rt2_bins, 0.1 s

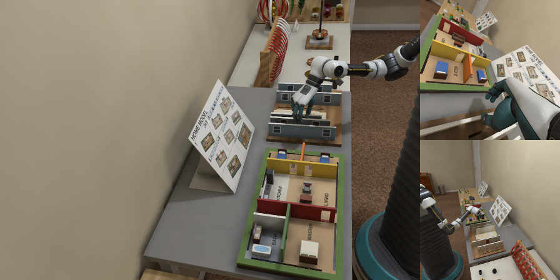R 477 -322 137, 9 3 -100, 90 42 9, 30, tips 15 24 124, 23 69 125, 6 69 125, -9 40 66, -21 39 60. Base. Camera 1057 837 1078, -12 -77 -62, -96 24 -12

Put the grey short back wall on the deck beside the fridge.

0 115 121 127 127 129 143 175 128 128 128 128 128 128 128 128 128 128 128 128 128 128 128 128 128 128
